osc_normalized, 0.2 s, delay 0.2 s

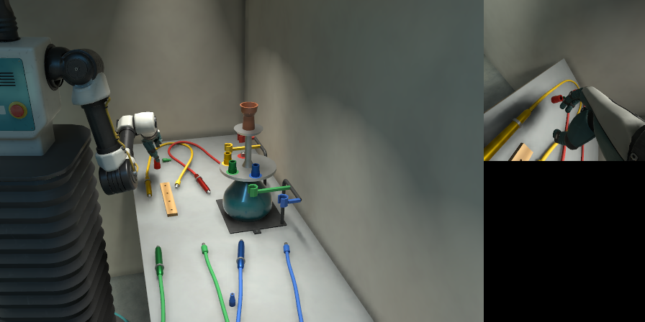R 402 -297 106, 15 -29 -95, 92 39 3, 43, tips 15 18 124, 24 76 125, 6 76 125, -10 40 66, -22 39 59. Base. Camera -1298 -587 922, 90 -3 -44, -2 -100 1

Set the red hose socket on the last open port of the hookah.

[0.157, 0.050, -0.088, -0.137, -0.098, 0.261, 0.11, 0.000, 0.000, 0.000, 0.000, 0.000, 0.000, 0.000, 0.000, 0.000, 0.000, 0.000, 0.000, 0.000, 0.000, 0.000, 0.000, 0.000, 0.000]
